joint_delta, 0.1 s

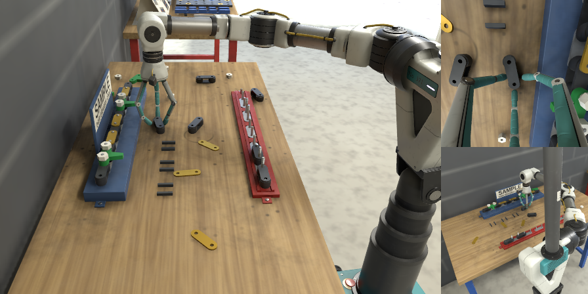R joints 93 47 -80 51 -96 94 -141, 693 -407 17, -1 0 -100, 82 -57 -1, 39, tips 0 -26 199, 22 14 199, -22 13 199. Torso joints 272. Base. Camera 713 795 666, -16 -83 -53, -98 17 3

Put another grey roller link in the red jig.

R500501500502500500501494t500505500i496497500m503498500
